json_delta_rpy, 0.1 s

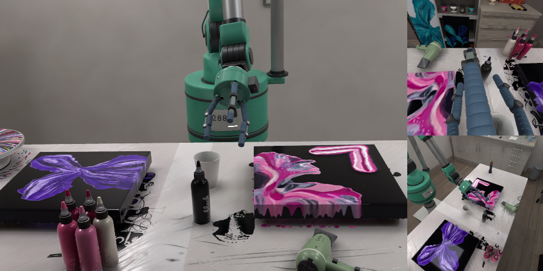R 819 58 200, 90 -6 -42, 26 -71 65, 86. Camera 1948 148 640, -92 -12 -37, -11 99 -6

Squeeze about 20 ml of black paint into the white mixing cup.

{"arm": {"position": {"x": 6.9, "y": -4.0, "z": -9.2}, "rotation": {"roll": -2.8, "pitch": 0.6, "yaw": -3.5}}}
